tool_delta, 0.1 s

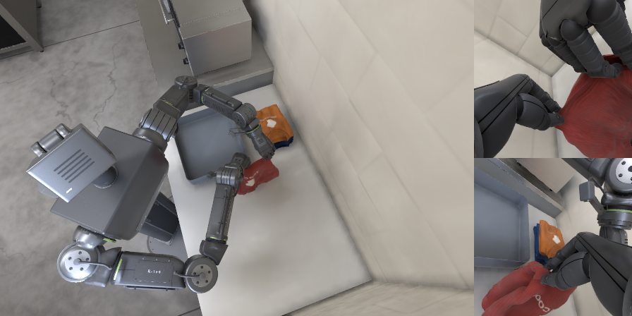R -40 969 383, 9 99 6, 25 -8 96, 2, tips 12 28 106, 18 43 106, 2 43 106, -11 41 103, -24 40 92. L 65 971 419, 25 96 -9, -47 20 86, 0, tips 12 -31 105, 17 -42 106, 2 -40 106, -11 -38 102, -23 -40 91. Base. Camera 1208, -5 92 40, 100 5 0

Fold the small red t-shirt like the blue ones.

R519492506500501497498t503529488i498484493m502492496r500498499l500500500 L519510502499500497500t504473488i499514494m502508496r500500500l500500500 B500500500
